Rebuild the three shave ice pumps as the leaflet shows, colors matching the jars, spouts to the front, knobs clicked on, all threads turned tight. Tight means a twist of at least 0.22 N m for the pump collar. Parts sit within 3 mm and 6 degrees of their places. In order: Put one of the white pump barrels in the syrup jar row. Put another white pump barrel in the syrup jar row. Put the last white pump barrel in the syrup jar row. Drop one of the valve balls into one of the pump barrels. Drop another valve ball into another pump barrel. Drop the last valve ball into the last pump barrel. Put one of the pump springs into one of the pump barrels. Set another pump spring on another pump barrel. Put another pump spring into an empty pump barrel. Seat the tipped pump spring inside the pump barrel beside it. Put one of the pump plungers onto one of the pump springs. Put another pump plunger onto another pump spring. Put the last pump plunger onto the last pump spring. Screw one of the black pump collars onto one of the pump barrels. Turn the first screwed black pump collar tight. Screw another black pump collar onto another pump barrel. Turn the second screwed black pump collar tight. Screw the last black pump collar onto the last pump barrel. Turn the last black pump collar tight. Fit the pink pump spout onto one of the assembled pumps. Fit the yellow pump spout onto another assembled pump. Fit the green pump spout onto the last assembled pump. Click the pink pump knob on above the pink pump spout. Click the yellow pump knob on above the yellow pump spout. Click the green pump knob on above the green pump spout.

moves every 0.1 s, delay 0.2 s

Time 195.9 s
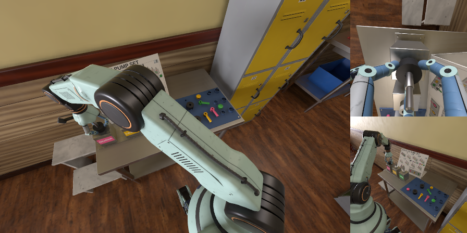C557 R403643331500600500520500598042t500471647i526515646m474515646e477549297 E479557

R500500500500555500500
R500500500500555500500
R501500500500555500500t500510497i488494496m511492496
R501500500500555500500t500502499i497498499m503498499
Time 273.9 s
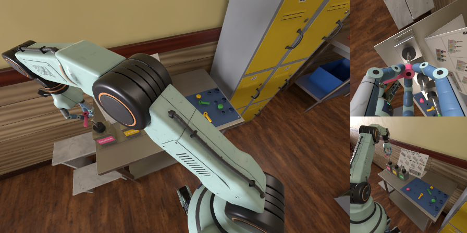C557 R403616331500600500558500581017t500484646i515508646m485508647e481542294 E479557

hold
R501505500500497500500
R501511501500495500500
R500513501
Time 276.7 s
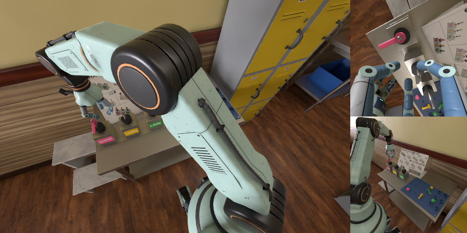C557 R418617335500600500555501584038t500473646i523513646m477513647e494529294 E479557

R552505514
R551505514
R551505514
R552505514
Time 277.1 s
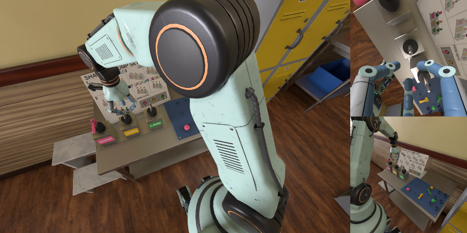C557 R444618343499600499555501584038t500473646i523513646m477513647e508520294 E479557

R552505514
R552505514
R551506513
R552506513
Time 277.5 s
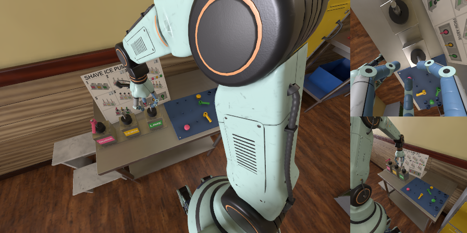C557 R467620349499600499555501584038t500473646i523513646m477513647e519515293 E479557

R551505514
R551505514
R551505514
R551505514
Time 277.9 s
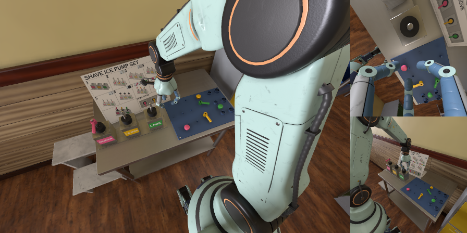C557 R490623355499600499555501584038t500473646i523513646m477513647e528512292 E479557

R552507514
R551510514
R550513513
R547519513
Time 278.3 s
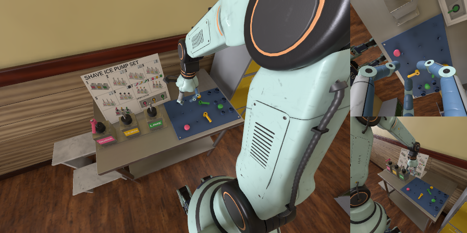C557 R513625361499600499555501584038t500473646i523513646m477513647e534512294 E479557

R544526512
R538535510
R530542508
R521546506
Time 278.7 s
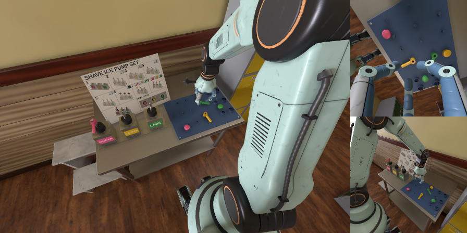C557 R534634367499600499555501584038t500473646i523513646m477513647e539515301 E479557

R513545504
R506535501501500499500
R502524500
R500512500
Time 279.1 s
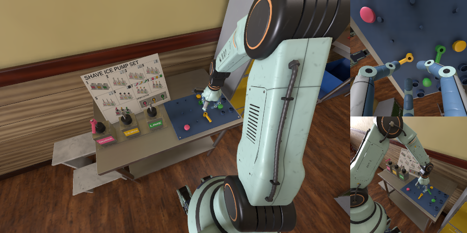C557 R544653370499600499555501584038t500473646i523513646m477513647e542523314 E479557

hold
hold
hold
R499508500
R499517500
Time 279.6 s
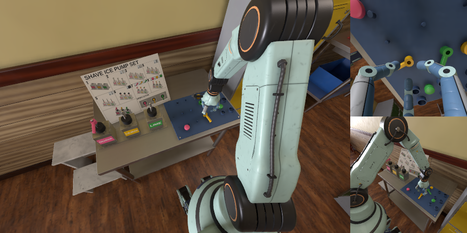C557 R544660370500600500555500584038t500473646i523513646m477513647e542527318 E479557

R500522500
R500521500t500504501i496498501m505497500
R500516500
R500509500t500505500i496498500m505497500
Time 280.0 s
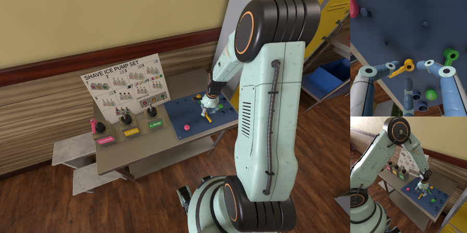C557 R544666370500600500555500584038t500473646i523513646m477513647e542530321 E479557

R500504500t500506500i495497500m505497500
R500502500t500506500i495497500m505497500
Rt500505500i495497500m505497500
Rt500506500i495497500m505497500
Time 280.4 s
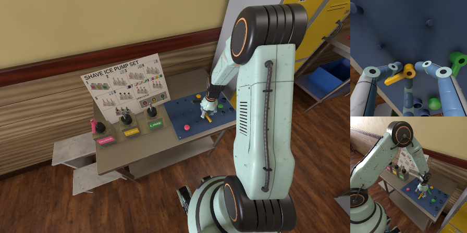C557 R544670370500600500555500584027t500478647i519511647m482510647e542533324 E479557

Rt500504499i495497498m504498498
Rt500509495i488493493m512494493
R500499500t500514492i482489488m518490488
R500492500t500516491i480489487m520489487
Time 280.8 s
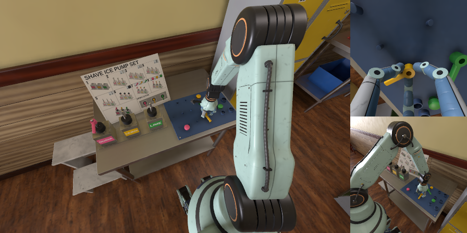C557 R544671370500600500555500584019t500483648i516509648m485509648e542533325 E479557

R498482499t500515492i481489488m519489488
R489471497i482489489m518489489
R480464495
R470463493499501500500
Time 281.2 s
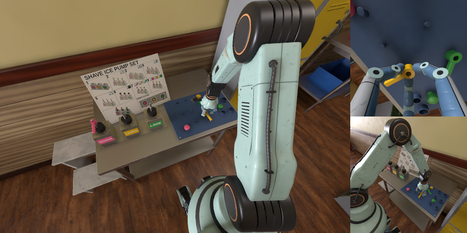C557 R543665369500600500555500584017t500484646i515509646m486508646e542531322 E479557

R463466491
R459470490500501500500
R457473490500502500500
R455475490
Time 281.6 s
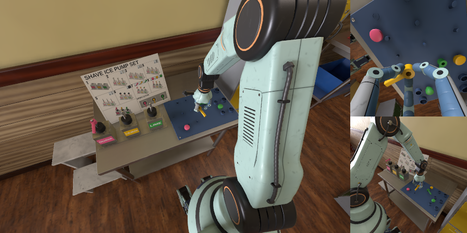C557 R529650366500600500556500583017t500483646i515509646m486508646e537522311 E479557

R454477490
R454477489500501501500
R454478489499502501500
R454478489
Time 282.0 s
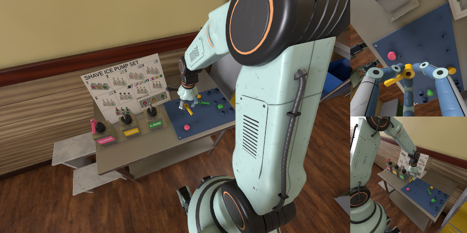C557 R509639361501600500557499582017t500483646i515509646m486508646e531517302 E479557

R454479489500501501500
R454478489500501501500
R454478489499501500500m517488489
R454478489499501500500
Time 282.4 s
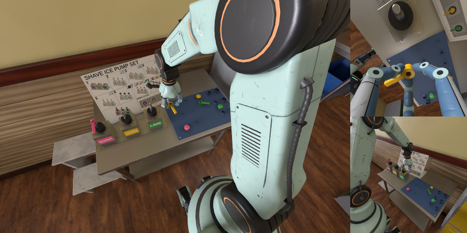C557 R489629356501600500559500581017t500483646i515509646m486508646e526515296 E479557

R454478489500502501500
R454479489
R454479489500501501500
R453481489
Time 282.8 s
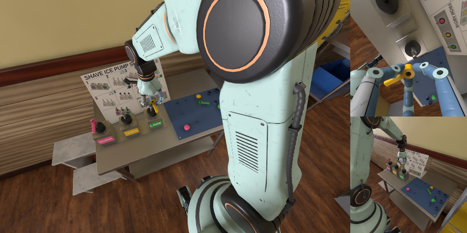C557 R469619351501600500561500579017t500483646i515509646m486508646e520515294 E479557

R452483489500501500500
R452489489499502500500
R454496490
R466508492500501501500
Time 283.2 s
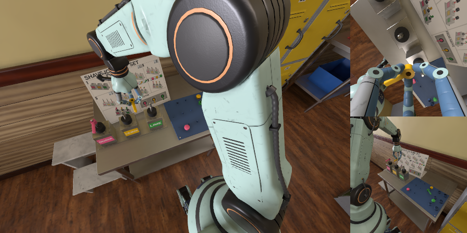C557 R448611346501600500562500578017t500483646i515509646m486508646e512518293 E479557

R481517495
R492514498
R498508500
hold
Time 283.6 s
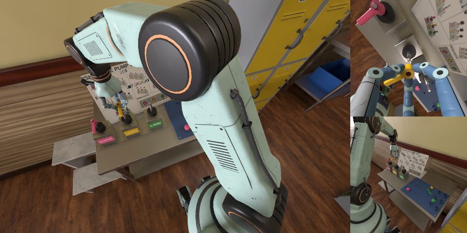C557 R436614343501600499563500578017t500483646i515509646m486508646e503524295 E479557

hold
hold
R501506501500501500500
R501512502500503500500
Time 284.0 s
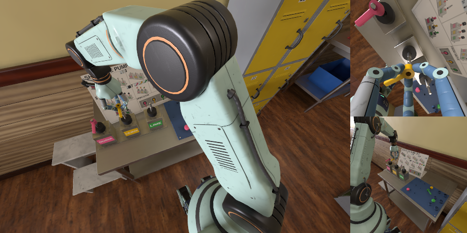C557 R435616343500600499563500578017t500483646i515509646m486508646e502524296 E479557

R501514501
R500513500
R500512500
R500512500
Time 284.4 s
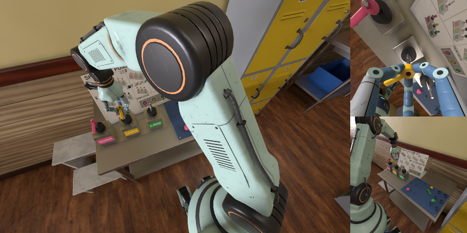C557 R435621343500600499565500576017t500483646i515509646m486508646e501525296 E479557

R500512500
R500512500
R500511500
R500510500t500512494i487492492m513490492
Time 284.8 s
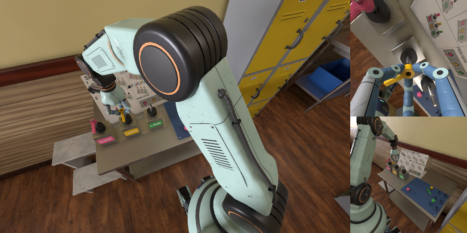C557 R435626343500600499565500576017t500483646i515509646m486508646e500527297 E479557

R500507500t500504498i495497498m505497498
R500503500t500499500i501501500m499501500
R500501500t500497500i503502500m497502500
Rt500495500i504502500m496502500
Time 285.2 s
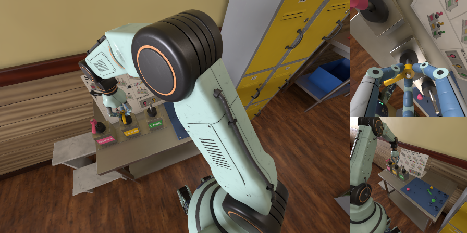C557 R435630343500600499565500576019t500482646i515509646m485508647e499528298 E479557

Rt500491500i508504500m491505500
Rt500493500i506503500m493504500
hold
R500498500
